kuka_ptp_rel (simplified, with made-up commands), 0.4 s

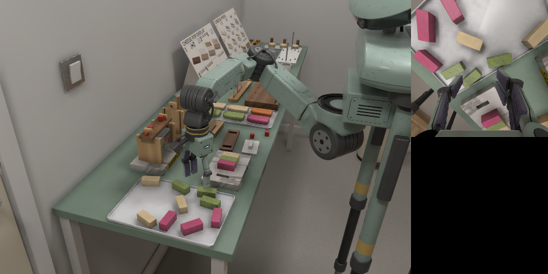R joints 42 109 -79 121 -68 89 26, 588 150 70, -1 0 -100, 82 -57 0, 69. Torso joints 618. Base. Camera 287 972 694, 28 -83 -49, -95 -32 0

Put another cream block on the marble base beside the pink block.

PTP_REL {A1 -11.17, A2 -1.70, A3 -3.56, A4 -8.00, A5 -3.05, A6 0.53, A7 18.02}
